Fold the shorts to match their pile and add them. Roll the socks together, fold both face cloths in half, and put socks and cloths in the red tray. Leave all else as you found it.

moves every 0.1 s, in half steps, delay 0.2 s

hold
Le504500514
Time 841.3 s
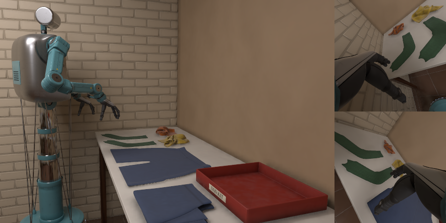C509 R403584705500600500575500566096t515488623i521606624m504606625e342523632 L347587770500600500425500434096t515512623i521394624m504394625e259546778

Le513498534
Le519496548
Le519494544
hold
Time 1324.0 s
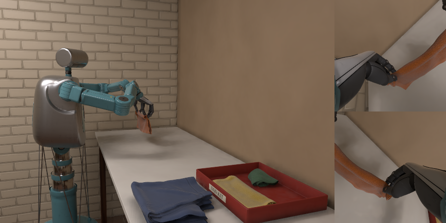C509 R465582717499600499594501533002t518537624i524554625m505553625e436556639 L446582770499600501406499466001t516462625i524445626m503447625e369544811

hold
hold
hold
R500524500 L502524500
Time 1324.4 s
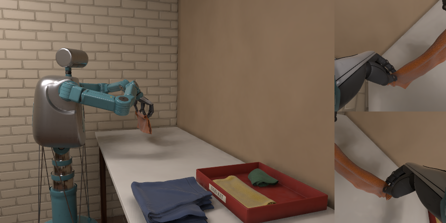C509 R465582717499600499594501533002t518537624i524554625m505553625e436556639 L446582770499600501406499466001t516462625i524445626m503447625e369544811

R502546502 L502546500500500498500
R504556501 L504556501
R507554503502498498500 L507554503498500498500
R509552503 L509552505e498520498
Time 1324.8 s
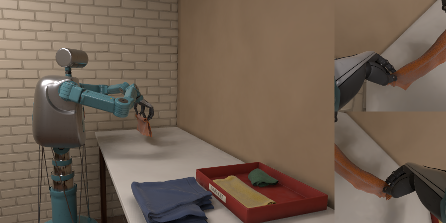C509 R466591717499600499594501533002t518537624i524554625m505553625e435560638 L447591770500600500406500466001t516462625i524445626m503447625e369548811

R515548504 L515550506e501516496
R523546507 L523546507
R530544510 L530544510
R534542513e496506515 L534542511
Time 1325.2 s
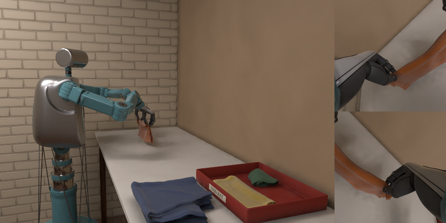C509 R469601718500600500594500534002t518537624i524554625m505553625e433565638 L450600771500600500406500466001t516462625i524445626m503447625e369552810

R536540513 L536540513
R538536512 L536538513
R538536512 L538536512
R543534514 L543534514
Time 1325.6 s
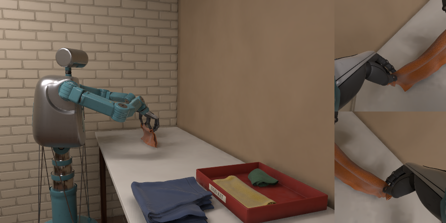C509 R477609721500600500594500534002t518537624i524554625m505553625e432566642 L457609774500600500406500466001t516462625i524445626m503447625e372556806

R545534516 L545532516
R549532515 L549530517
R547528515 L549528515
R534512511 L534514511
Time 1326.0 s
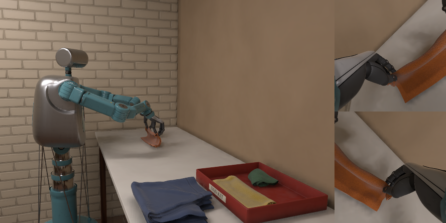C509 R487617724500600500594500534002t518537624i524554625m505553625e431567649 L468617777500600499406500466001t516462625i524445626m503447625e377559799

R517492506 L515494506
R504464501 L502466502
R498444498 L498444498e500470514
R493438497 L496438499e497464519
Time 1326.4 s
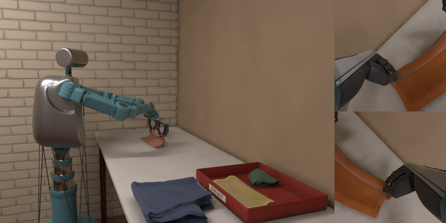C509 R491615725500600500594500534002t518537624i524554625m505553625e431565653 L472615778500600499406500466001t516462625i524445626m503447625e380558796

R490442498 L490442498
R485448496e510476486 L483446494
R479448493e510476482 L479448493
R472452490e509482478 L472452490
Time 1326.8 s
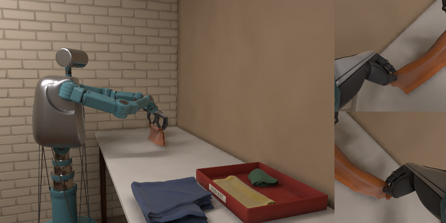C509 R488602725501600500594499534002t518537624i524554625m505553625e434561650 L469601777501600500406500466001t516462625i524445626m503447625e379552800

R468454489 L470454490
R466458489 L468458489
R466462489 L466460489
R464466487 L464466489
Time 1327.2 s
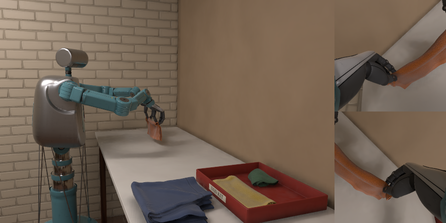C509 R482593723501600500594499534002t518537624i524554625m505553625e435557645 L463593775501600500406501466001t516462625i524445626m503447625e376548804

R462466488 L462466488
R459468486 L457468486
R457470484 L455470484
R453474485 L453474485
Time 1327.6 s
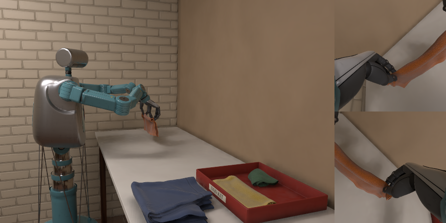C509 R474586720501600500594499534002t518537624i524554625m505553625e436556641 L455586773501600500406501466001t516462625i524445626m503447625e372545808

R454478487 L455478484
R470488490 L470488490
hold
R500500500 L500500500
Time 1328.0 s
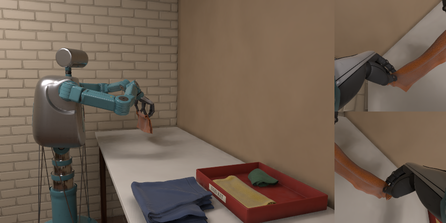C509 R465581717501600500594499534002t518537624i524554625m505553625e436556638 L446581770501600500406501466001t516462625i524445626m503447625e369544811

hold
hold
hold
hold
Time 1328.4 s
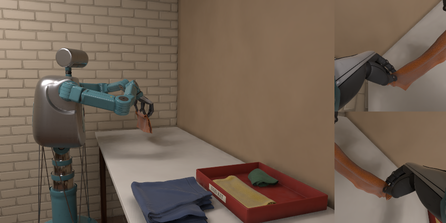C509 R465581717500600500594500534002t518537624i524554625m505553625e436556638 L446581770500600500406500466001t516462625i524445626m503447625e369543811

R500498502
hold
hold
hold
